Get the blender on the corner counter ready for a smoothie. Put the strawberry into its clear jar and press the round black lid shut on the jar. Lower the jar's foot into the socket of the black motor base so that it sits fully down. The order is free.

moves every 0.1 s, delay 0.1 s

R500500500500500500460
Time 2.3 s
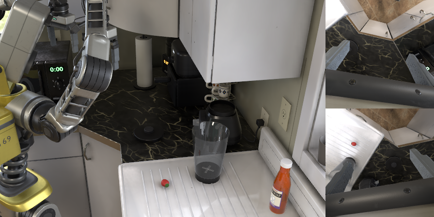C530 R449622538500600500419500559110e454601475 L408624581500600500419500559110e341590596

R507508497501501499460
R518521492502502498460
R528532488503504497500
R533538485504505497500e516531476
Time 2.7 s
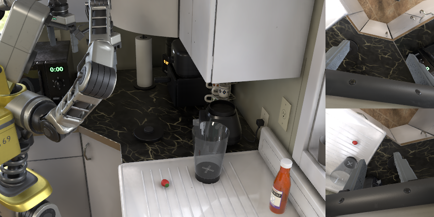C530 R454628536502600502421500561050e457605472 L408624581500600500419500559110e341590596

R534540485504504496500e512533474
R534540484503504496500e508533475
R534542485503505496500e503532475
R533543486503504496500e499531475
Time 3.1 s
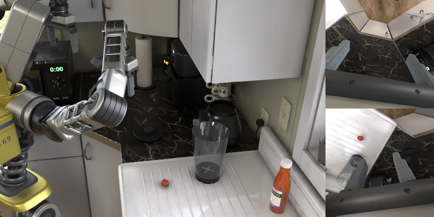C530 R470646530507599508425500566050e463619461 L408624581500600500419500559110e341590596

R529544486503504496500e497530478
R526545488503504496500e497531481
R524546489503503497500e494527483
R522548490502503497500e487514484
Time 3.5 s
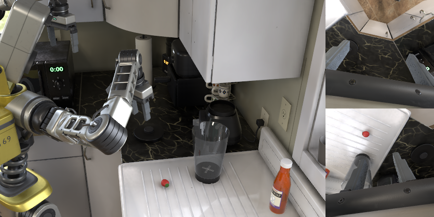C530 R483666525513598513429500570050e463634452 L408624581500600500419500559110e341590596

R519551490501503498500e483502487
R516553491501503498500
R515553492501502498500
R513553493502502498500
